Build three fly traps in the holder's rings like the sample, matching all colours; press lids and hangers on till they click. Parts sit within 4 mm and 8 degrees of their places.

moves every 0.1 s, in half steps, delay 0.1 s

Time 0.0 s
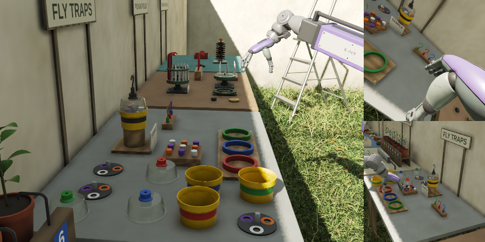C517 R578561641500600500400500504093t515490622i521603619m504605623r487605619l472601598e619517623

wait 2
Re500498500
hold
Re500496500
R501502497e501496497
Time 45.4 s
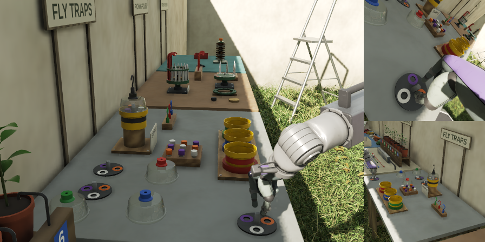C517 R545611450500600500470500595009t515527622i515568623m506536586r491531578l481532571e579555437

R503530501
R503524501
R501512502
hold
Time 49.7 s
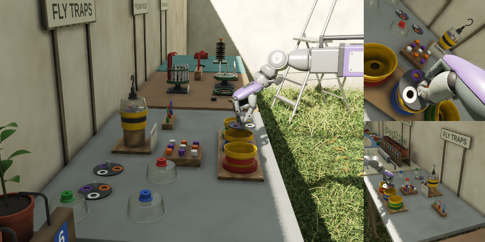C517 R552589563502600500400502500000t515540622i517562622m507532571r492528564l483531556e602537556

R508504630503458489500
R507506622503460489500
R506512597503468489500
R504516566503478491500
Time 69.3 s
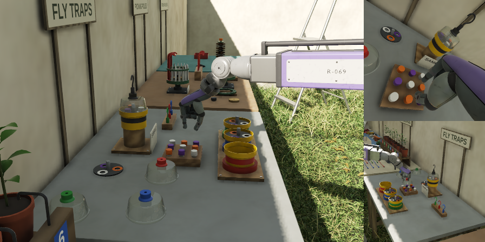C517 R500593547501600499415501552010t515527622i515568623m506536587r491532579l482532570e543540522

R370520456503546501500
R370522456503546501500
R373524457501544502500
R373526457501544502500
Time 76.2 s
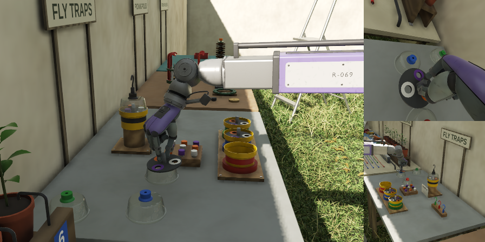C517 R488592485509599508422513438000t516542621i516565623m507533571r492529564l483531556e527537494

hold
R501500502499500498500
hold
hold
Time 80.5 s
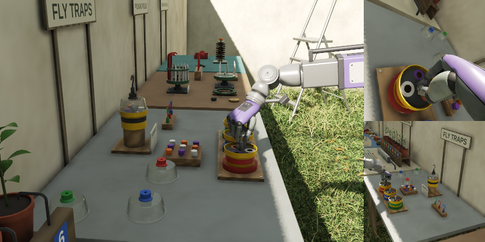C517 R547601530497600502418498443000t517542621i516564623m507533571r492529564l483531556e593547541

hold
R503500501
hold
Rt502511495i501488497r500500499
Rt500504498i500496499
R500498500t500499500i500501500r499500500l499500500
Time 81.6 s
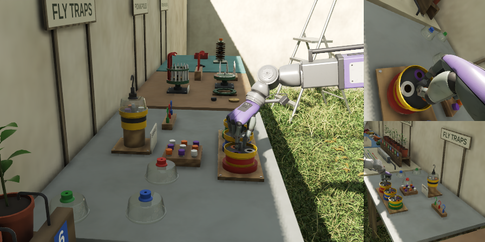C517 R547601530497600502418499443000t517540622i516567623m507533570r492529564l483531555e593547541

R498496501t499486500i500508500m499501510r499501507l500500505
R489486504i499505500m499501507r499501505l500500506
R473476507t499492500m499503509l500501508
R446472514498498501500i499499500m500501503r500501503l500500505
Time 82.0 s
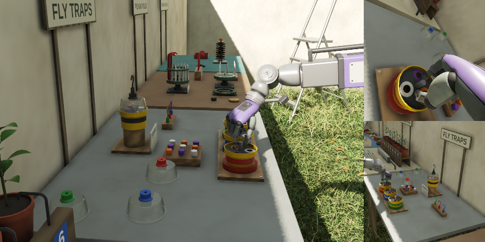C517 R545599530497600502418499443012t516527622i516574623m507533578r492530570l483531561e590545541

R418474520i500498500m500501503r500501503
R397480525500496500500i500497500m500501503r500501503l500500502
R385486527499496498500i500497500r500501503l500501502
R380496526m500501503r500501503l500501502
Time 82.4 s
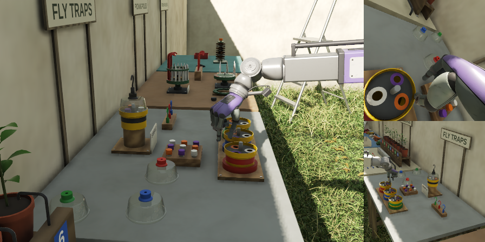C517 R528595534498600501419499441014t515525622i515572623m507535583r492531575l482531566e570542547

R383508528497498499500m500501503l500501502
R395520526r500500502l500501504
R413530522500498500500
R446534514500498500500l500500502
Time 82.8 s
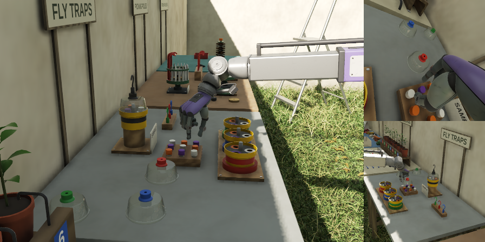C517 R505597539500600500420500440013t515525622i515571623m507536586r492531578l482532569e547545553

R473534507l500500501
R494520502
R500506500
hold
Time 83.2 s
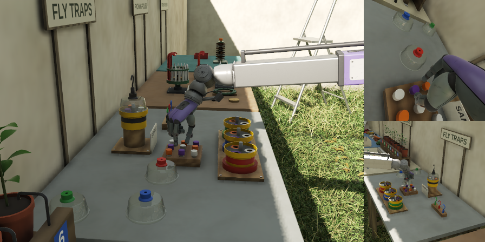C517 R499603541500600500421500439013t515525622i515571623m507536586r492531578l482532570e543550554

hold
R503510501
R503522501
R503526501
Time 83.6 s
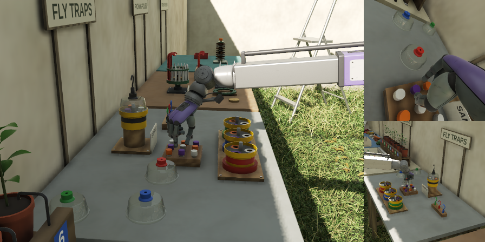C517 R499605541500600500421500439013t515525622i515571623m507536586r492531578l482532570e543552554

R502524499
R502520499
R502516499
R503508501
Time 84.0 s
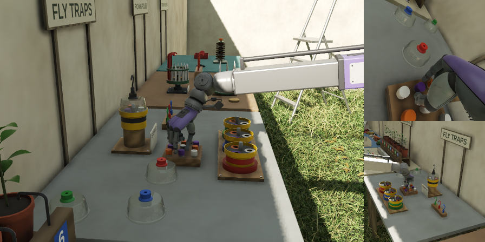C517 R499610541500600500421500439013t515525622i515571623m507536586r492531578l482532570e543556554

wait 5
R503496501
hold
hold
hold
Rt500503500i500499500
Rt500504500i500498500
Ri500497500
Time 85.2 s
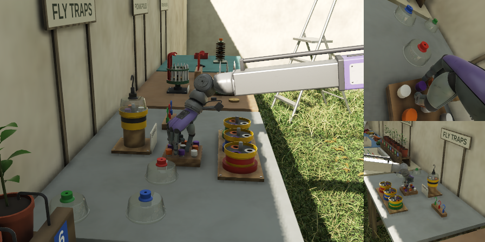C517 R499610541500600500421500439012t515526622i515570623m507536586r492531578l482532570e543556554

Rt500504500
Ri500497500
Rt499503500i500497500
Rt499503501i500497500
Rt499503500i500496499
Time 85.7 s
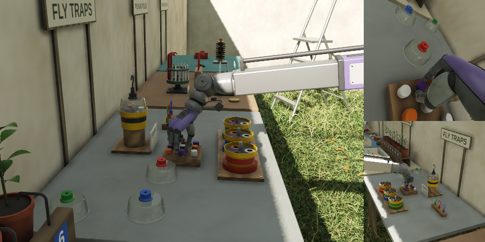C517 R499610541500600500421500439005t515531622i515566623m507536586r492531578l482532570e543556554

Rt500499500i500499500
Rt501505498i501494499r500500498
Rt502512496i502489498m500498496r500499496l501499497
Rt502516494i502485496
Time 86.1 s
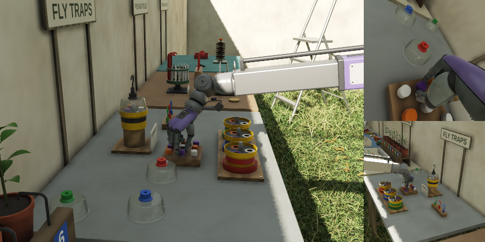C517 R499610541500600500421500439005t515531622i515565623m507536586r492531578l482532570e543556554

R502486499m500498496r500499496l502499496
R502464499t502514495m500498496r500499496l502500496
R508446506500504500500m500498496r500499496l502500496
R518434517500512500500m500499496r500499496l501499496
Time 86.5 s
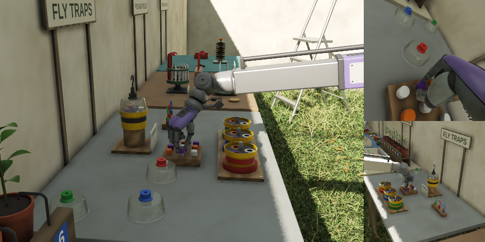C517 R499606541500600500421500439001t515533621i515564622m507534581r492530573l483531565e544551554

R538434538500530500500t501513495m500499496r500499496l500499496
R562442562500548500500m500499496r500499496l500499496
R581456581500564500500i502486497m500499496r500499496
R591466592499572498500m500499496r500499496l501500498
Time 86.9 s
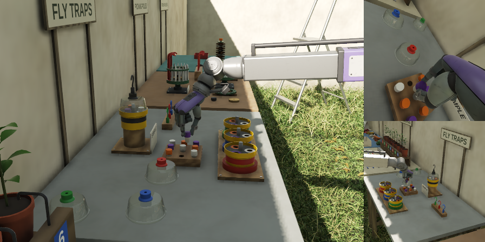C517 R508594550500600500408500460000t515533621i516564622m507532576r492529569l483530560e559541557

R595474597501576497500m500500496r500500496l500501498
R597480597502576499500
R597486597502576499500
R597492597502576499500m500500498r500500497
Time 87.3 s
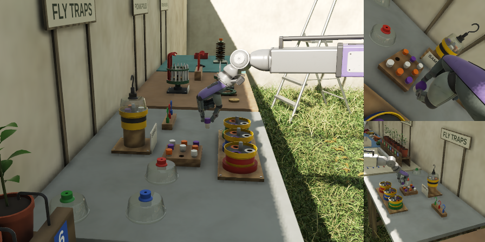C517 R527590569500600499401500512000t515533621i515564622m507532572r492529566l483531557e581538561

R592498594502574499500
R585504588502570499500
R569512570504554499500
R547522548503536497500
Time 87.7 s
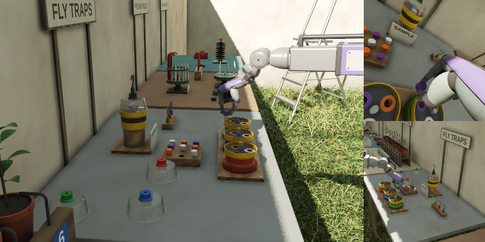C517 R543589585499600499415500553000t515533621i515564622m507532571r492528564l483531557e591538563

R526522527501520497500
hold
R503502501502502499500
hold
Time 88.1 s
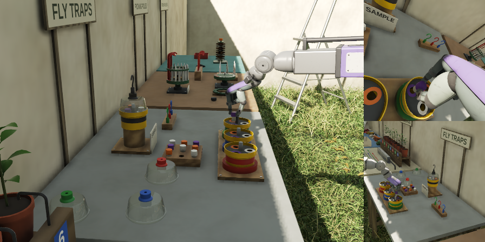C517 R549593592500600500426500567000t515533621i515564622m507532570r492528564l483531557e595540564

hold
hold
hold
R502510499504500501500
R502522499509500501500
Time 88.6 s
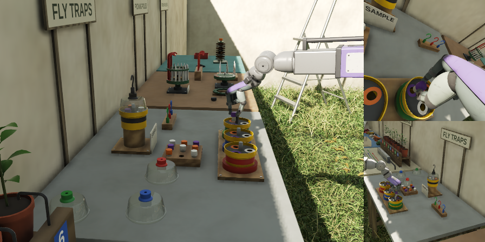C517 R549593592500600501426500567000t515533621i515564622m507532570r492528564l483531557e595541564

R501530497509500501500
R502530499
R502528499
R503524501
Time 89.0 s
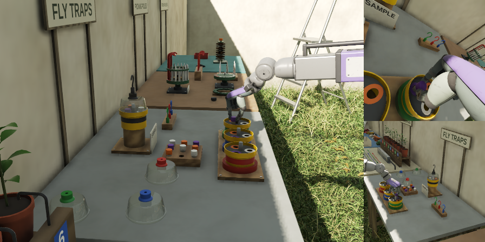C517 R549598592500600505426496567000t515533621i515564622m507532570r492528564l483531557e595546562

R502514499
hold
hold
hold
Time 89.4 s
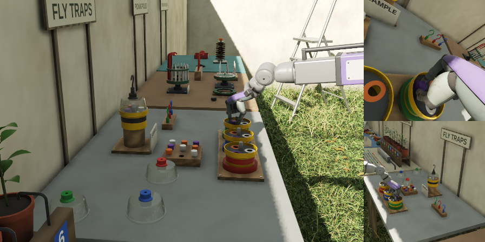C517 R550602592500600505426496567000t515533621i515564622m507532570r492528564l483531557e595549562

hold
hold
R501500502
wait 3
Rt501506498i501492499r500500499
R500498500t500499500i500499500r500501500
Ri500501500r499500500
Rr500500499
Rt500500499i500502500r500500499
Rt500499500
